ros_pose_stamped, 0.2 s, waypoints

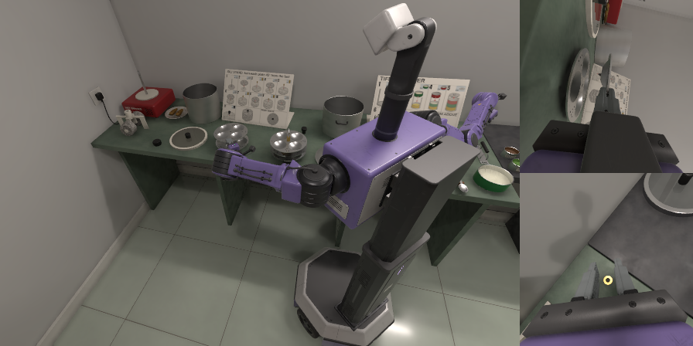R 80 -944 63, -3 -64 -77, -100 5 0, 30. L 727 210 77, 97 -22 -2, 2 -1 100, 3. Base. Camera -289 617 871, 63 -36 -69, -54 -84 -6
right_pose: {position: {x: 0.0798, y: -0.9441, z: 0.0633}, orientation: {x: 0.649, y: -0.681, z: 0.234, w: 0.245}}
right_gripper: {position: 0.0297}
left_pose: {position: {x: 0.7272, y: 0.2097, z: 0.0774}, orientation: {x: 0.559, y: 0.446, z: 0.436, w: 0.546}}
left_gripper: {position: 0.0027}
base: {forward: 0.0000, left: 0.0000, turn_left: 0.000}

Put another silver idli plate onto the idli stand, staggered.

right_pose: {position: {x: 0.0815, y: -0.9382, z: 0.0635}, orientation: {x: 0.655, y: -0.686, z: 0.217, w: 0.230}}
left_pose: {position: {x: 0.7267, y: 0.2095, z: 0.0786}, orientation: {x: 0.559, y: 0.443, z: 0.436, w: 0.549}}
left_gripper: {position: 0.0001}
